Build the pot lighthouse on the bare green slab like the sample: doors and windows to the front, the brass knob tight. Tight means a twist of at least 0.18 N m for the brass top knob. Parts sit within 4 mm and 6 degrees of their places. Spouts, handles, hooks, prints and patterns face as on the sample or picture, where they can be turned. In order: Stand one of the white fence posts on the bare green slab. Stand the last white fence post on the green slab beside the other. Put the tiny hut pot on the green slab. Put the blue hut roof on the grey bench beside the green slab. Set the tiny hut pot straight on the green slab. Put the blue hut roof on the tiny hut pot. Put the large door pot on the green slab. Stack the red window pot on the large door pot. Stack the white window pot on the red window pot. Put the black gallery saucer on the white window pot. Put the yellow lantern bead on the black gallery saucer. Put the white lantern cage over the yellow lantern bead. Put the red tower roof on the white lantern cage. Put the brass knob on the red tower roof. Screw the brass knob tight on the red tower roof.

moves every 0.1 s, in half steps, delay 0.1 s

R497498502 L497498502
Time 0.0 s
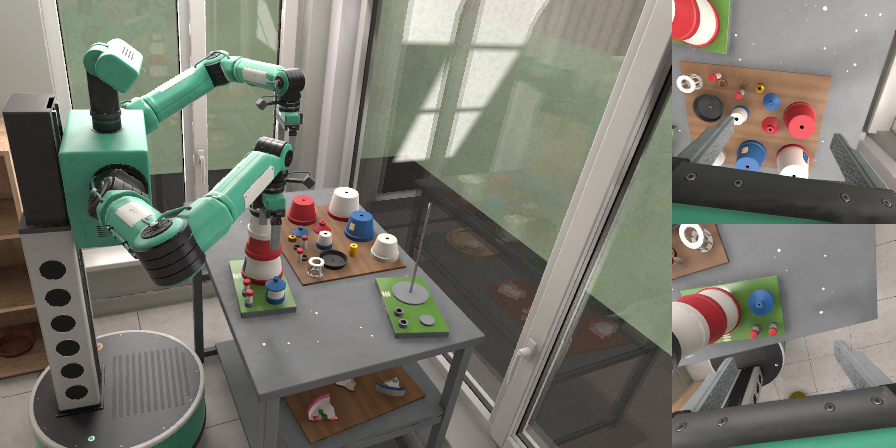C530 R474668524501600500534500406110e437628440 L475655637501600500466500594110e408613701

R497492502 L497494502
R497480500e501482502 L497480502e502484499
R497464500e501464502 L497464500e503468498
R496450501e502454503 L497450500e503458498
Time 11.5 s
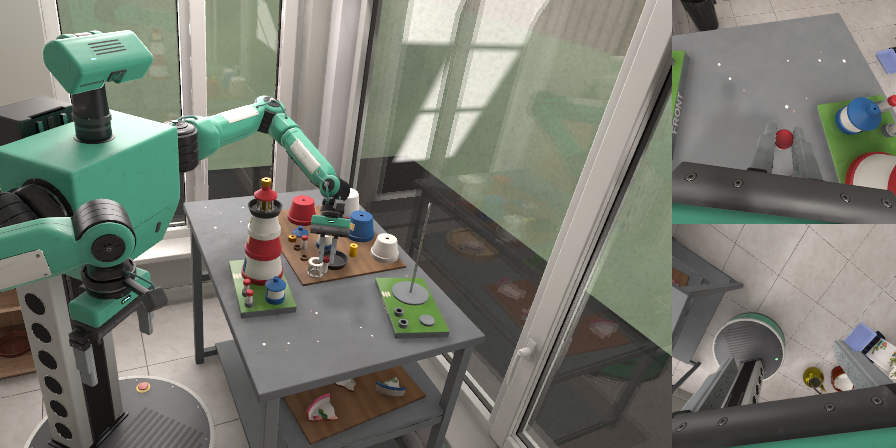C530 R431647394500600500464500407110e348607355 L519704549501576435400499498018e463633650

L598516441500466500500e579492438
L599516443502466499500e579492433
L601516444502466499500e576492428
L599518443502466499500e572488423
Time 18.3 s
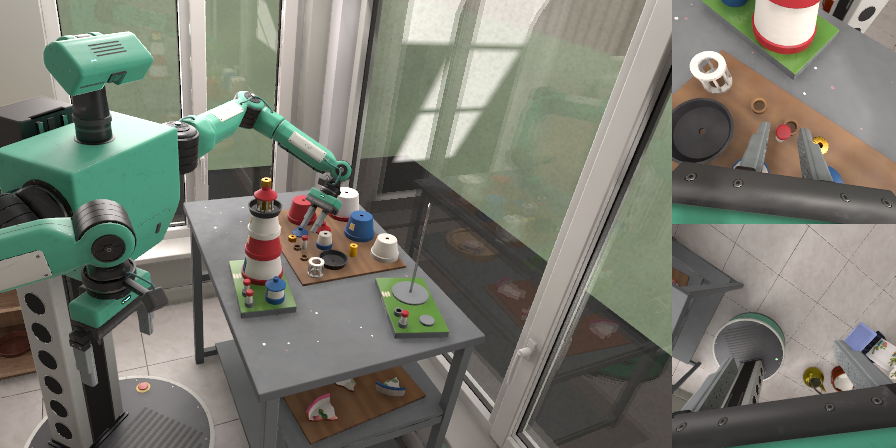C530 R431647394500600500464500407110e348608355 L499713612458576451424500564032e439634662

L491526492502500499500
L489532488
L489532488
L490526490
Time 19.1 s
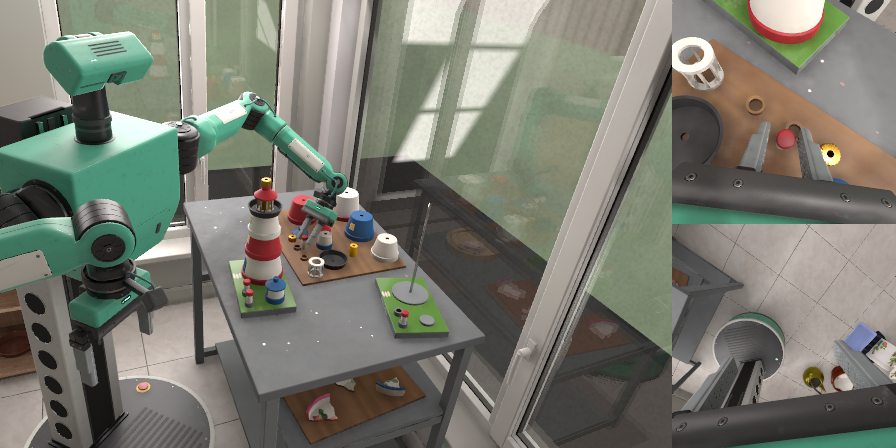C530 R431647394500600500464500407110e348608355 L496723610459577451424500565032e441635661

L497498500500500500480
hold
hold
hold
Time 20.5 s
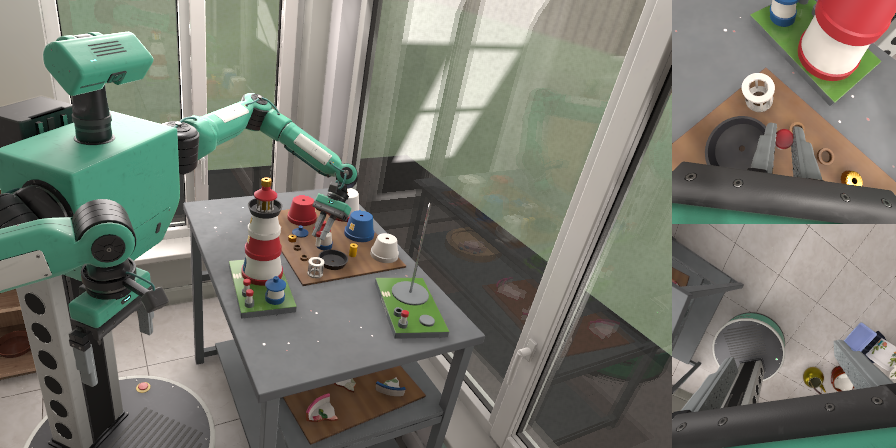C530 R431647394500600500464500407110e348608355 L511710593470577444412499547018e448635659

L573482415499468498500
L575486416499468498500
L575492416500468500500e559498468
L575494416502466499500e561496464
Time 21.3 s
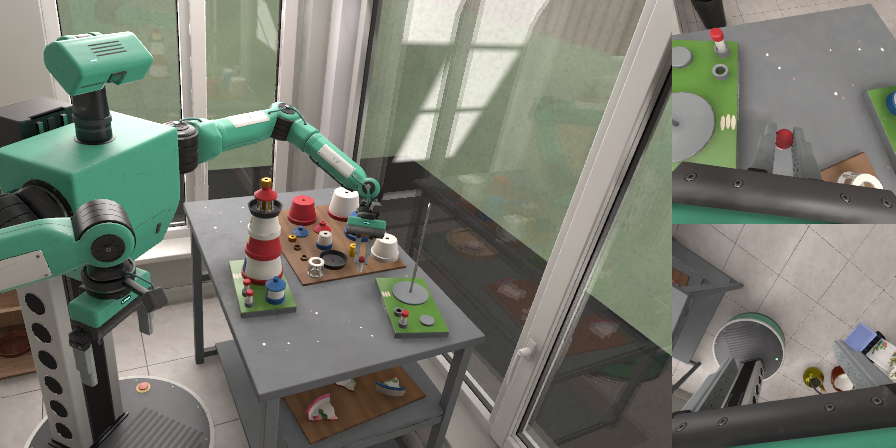C530 R431647394500600500464500407110e348608355 L544707557498576435400499502018e472635643

L574512419502468499500
L574516419500468497500
L571518424500468497500
L565516431500470500500
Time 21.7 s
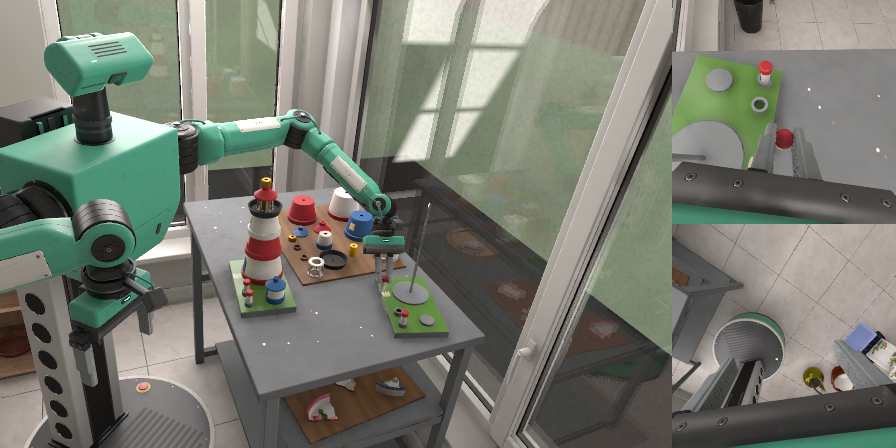C530 R431647394500600500464500407110e348608355 L560711539513577437402500479018e485636630

L553512445500476500500
L537510462500484497500
L518504481500492497500
hold
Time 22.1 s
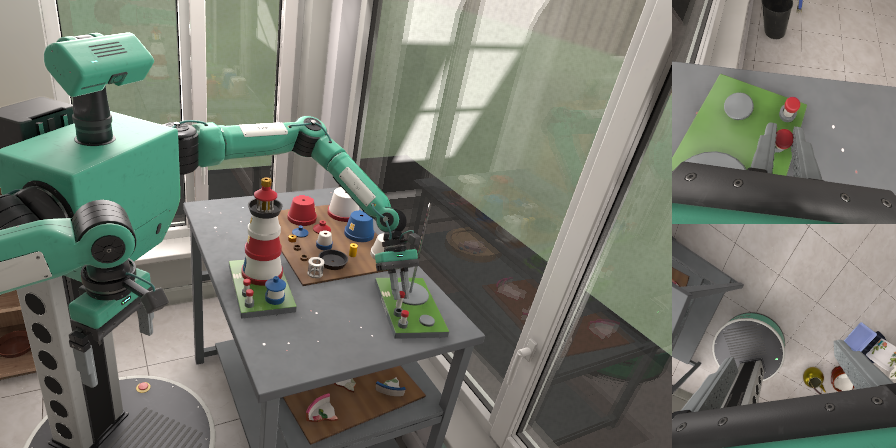C530 R431647394500600500464500407110e348608355 L568713530521576439406500467018e491637621

L498498501
hold
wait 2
L498500501
L498506504
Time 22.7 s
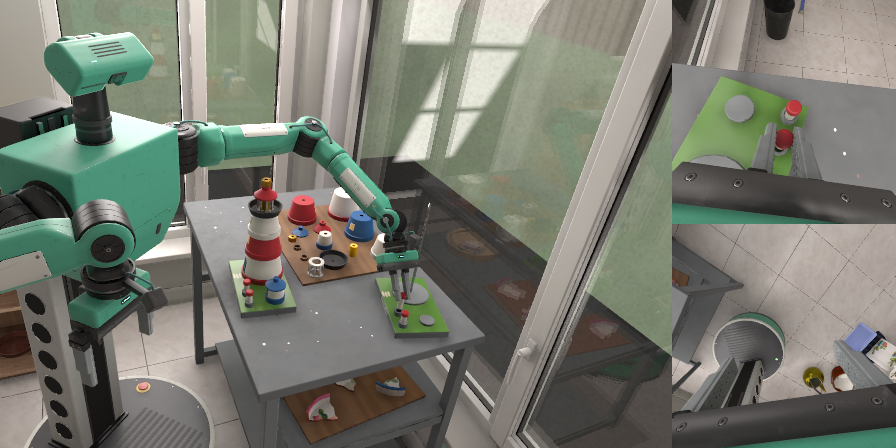C530 R431647394500600500464500407110e348608355 L569713530522576439406500467018e491637621

L498510504
L500510503
L498508501
L498508501
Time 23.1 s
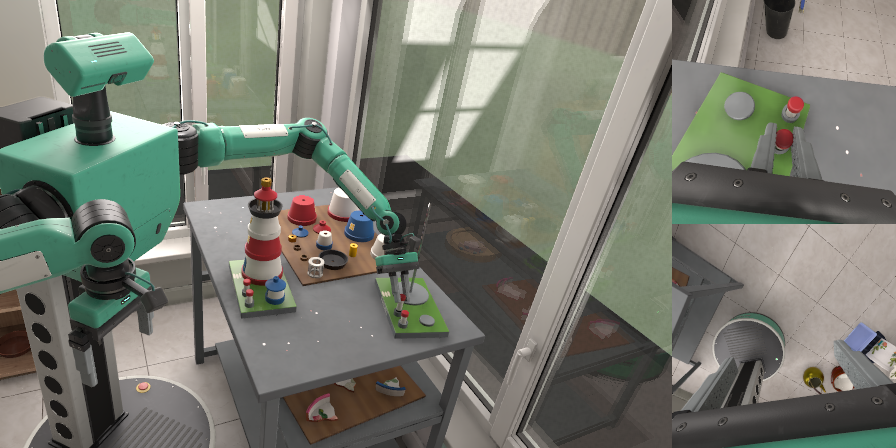C530 R431647394500600500464500407110e348608355 L569715531521576439406500467018e491638621

L498510501
L498510501
L497510500
L497508500
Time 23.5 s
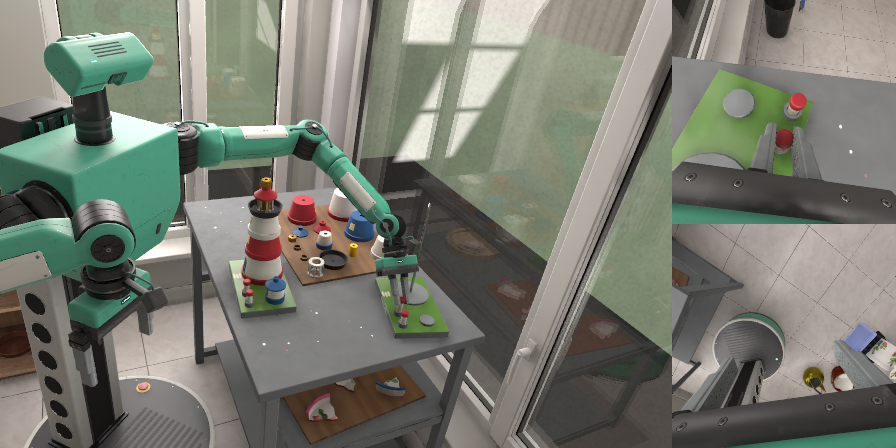C530 R431647394500600500464500407110e348608355 L569718531521576439406500467018e492639621

L498508501
L498510501
L498508501
hold
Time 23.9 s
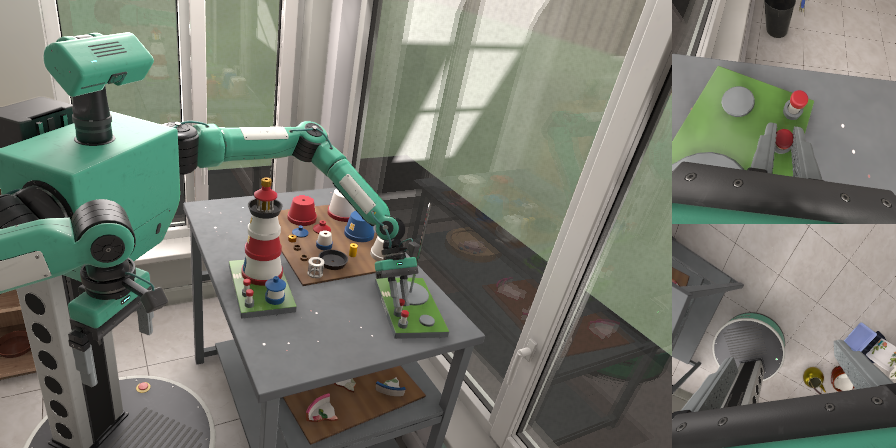C530 R431647394500600500464500407110e348608355 L569719531522576439406500467018e492640620

hold
L498502501
L498496501
hold
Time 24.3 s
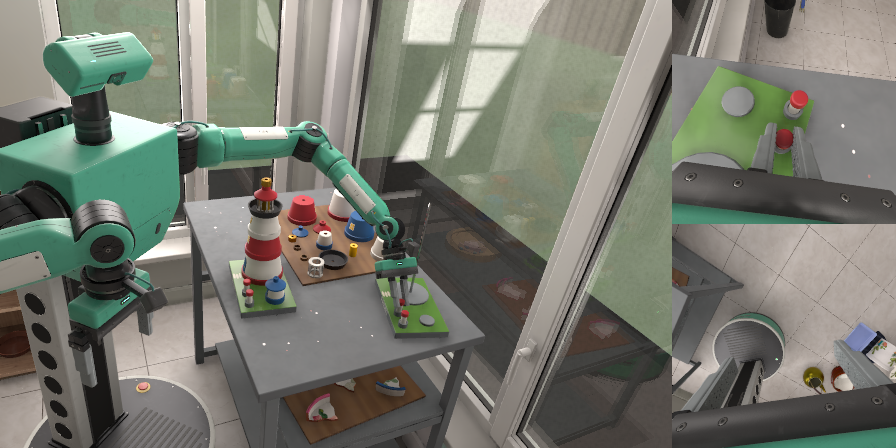C530 R431647394500600500464500407110e348608355 L569719531521576439406500467018e492640620

L498500501
hold
hold
hold
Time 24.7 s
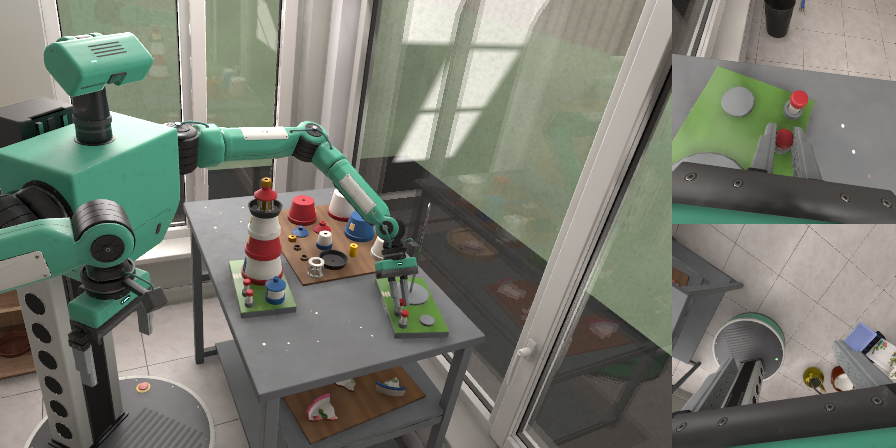C530 R431647394500600500464500407110e348608355 L569719531522576439406500467018e492640620

L498500501500500500514
hold
hold
hold
L497492500
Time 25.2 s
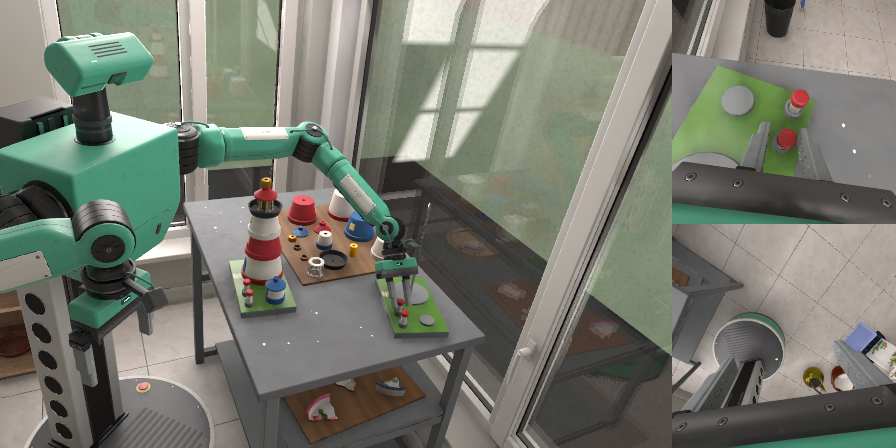C530 R431647394500600500464500407110e348608355 L569720531521576439406500467032e492640620

L495474506500498500500e500478503
L488454517500496500540e492464516
L470444530504488502540e478456537
Re503498500 L451448545508480504540e465450549
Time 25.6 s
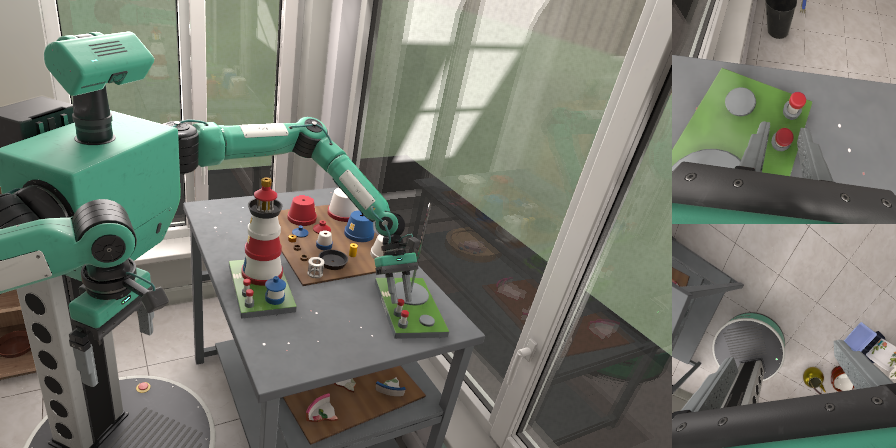C530 R431647394500600500464500407110e348608355 L567713533523577440407500464053e489633625

L441452555509470506540e457446553
L440458560509466506528e447468560
L449462561510464507500e448484554
L459464566510462507500e449498551
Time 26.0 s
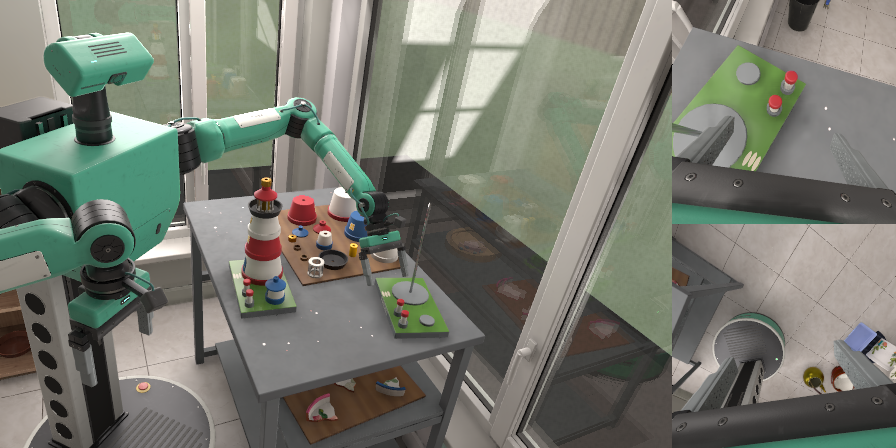C530 R431647394500600500464500407110e348608355 L555704545532581451417500445110e478626638

L469466568510462510500e452508546
L479466571510464510500
L490468573510464510500
L497468572507464510500
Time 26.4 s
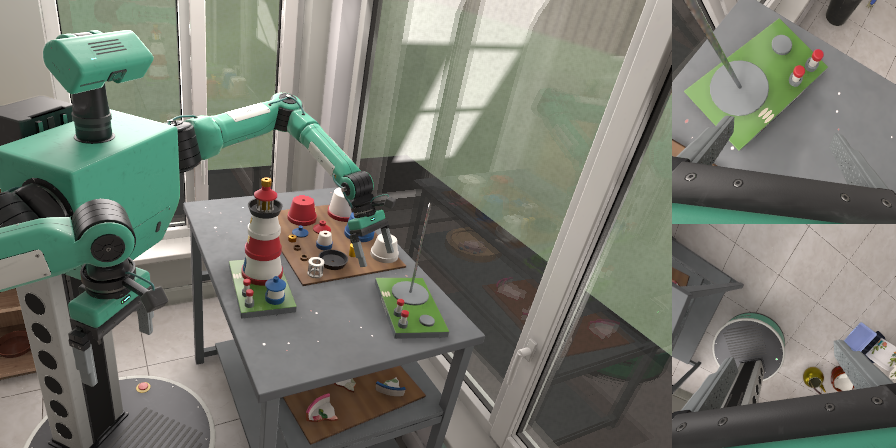C530 R431647394500600500464500407110e348607355 L550697560538586467435500424110e468627646

L501466572506464511500
L500466573507462512500
L500466573507462512500
L499468571506464511500
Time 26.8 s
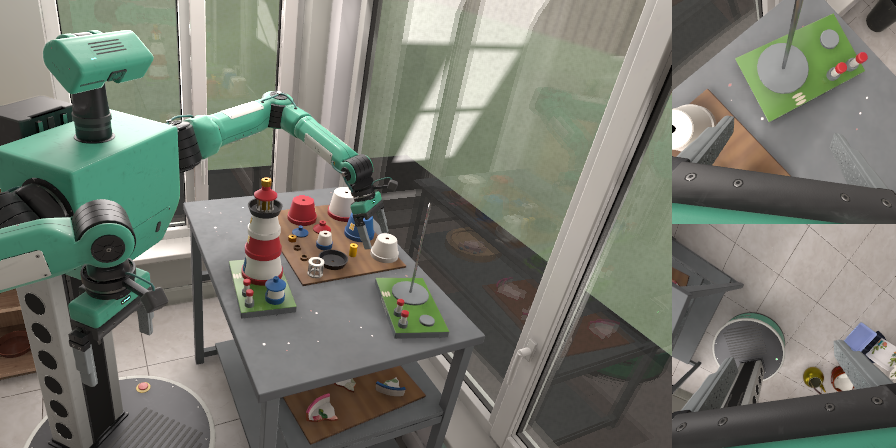C530 R431647394500600500464500407110e348607355 L550690575538591482459499409110e462627650

L499468571506464511500
L499468571504464512500
L499466571502462513500
L497466572502462513500
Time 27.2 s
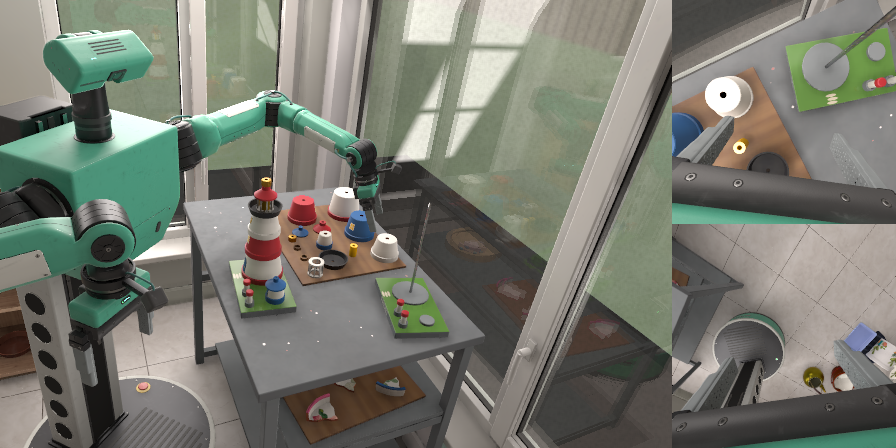C530 R431647394500600500464500407110e348607355 L550683591533594494485499401110e459628653

L499466571501464512500
L499466571501464512500
L497466570500464513500
L496466568498464511500
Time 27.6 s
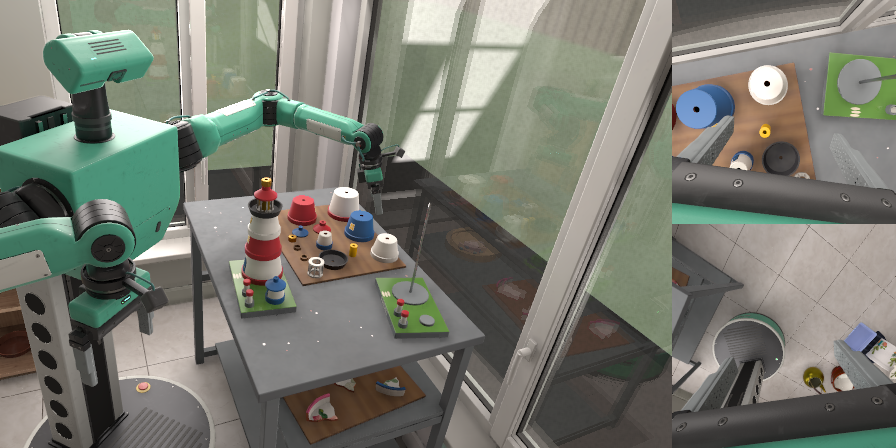C530 R431647394500600500464500407110e348607355 L550676606525597502512499401110e457628654

L496468568498462511500
L497466570497462512500
L496466568497464512500
L498466567496464511500
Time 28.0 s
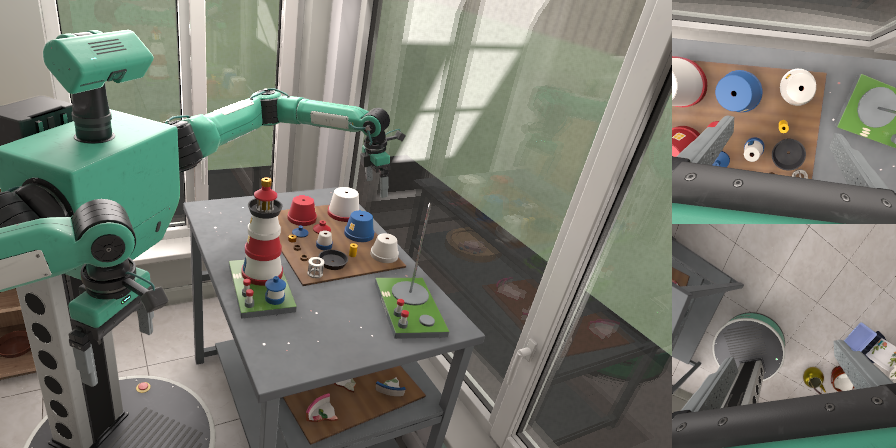C530 R431647394500600500464500407110e348607355 L550670621515599505539499408110e456628654

L498466567496464511500
L498464567494464509500
L498464564494464509500e508484491
L497468560494466509500e511482492
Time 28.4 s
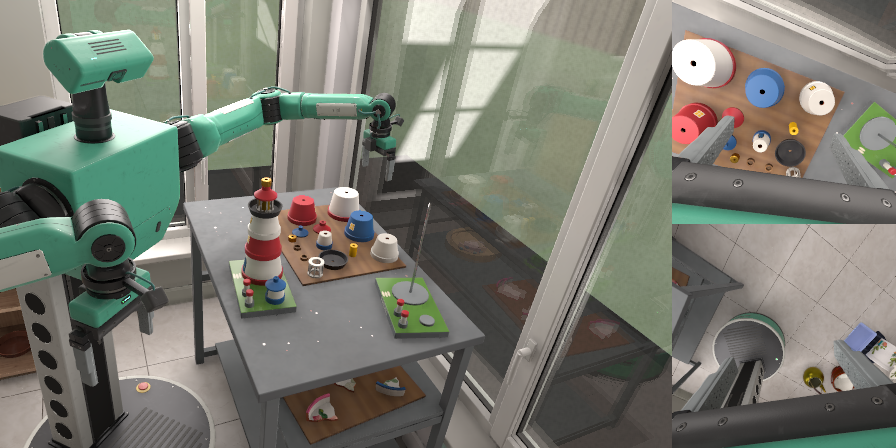C530 R431647394500600500464500407110e348607355 L550663635506600503562499422110e457626654

L497472550495472506500
L497480535496480505500
L496488518497490502500
L496494505500496500500
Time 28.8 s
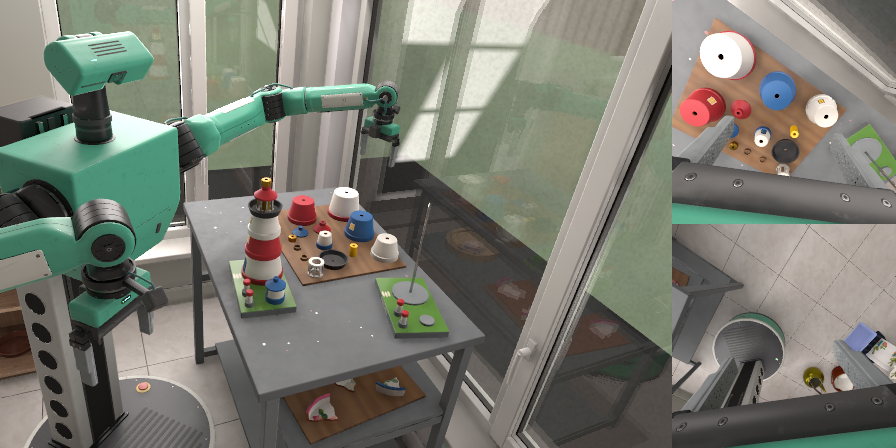C530 R431647394500600500464500407110e348607355 L550658645500600500576499435110e459624653

L497498500
hold
L497500500500502500460
L495504496500508500460
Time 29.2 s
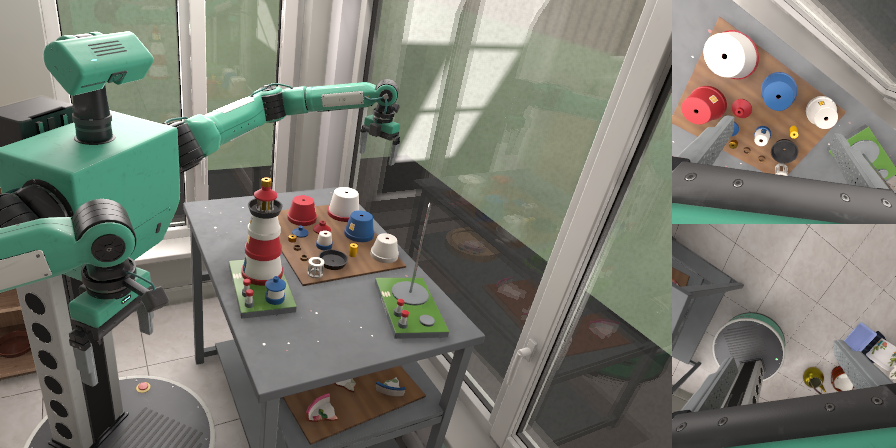C530 R431647394500600500464500407110e348607355 L549658645501600500576499435110e458624653

L492508493502516499463
L488514491503528498500
L486518491503536498500
L483520490502538496500
